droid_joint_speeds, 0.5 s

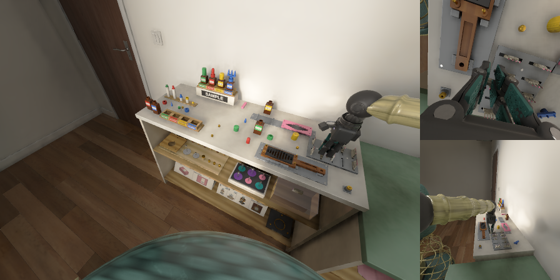R joints 132 64 41 114 -79 -74 -28, 651 -401 78, 1 -1 -100, 94 -34 1, 11. Torso joints 592. Base. Head 10 45. Camera 130 12 592, 69 12 -71, 17 -99 0

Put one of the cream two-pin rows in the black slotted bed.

[-0.10, -0.30, 0.10, 0.17, 0.04, 0.15, 0.39, 0.98, -0.001, 0.000, 0.000, 0.000, 0.00, 0.00]
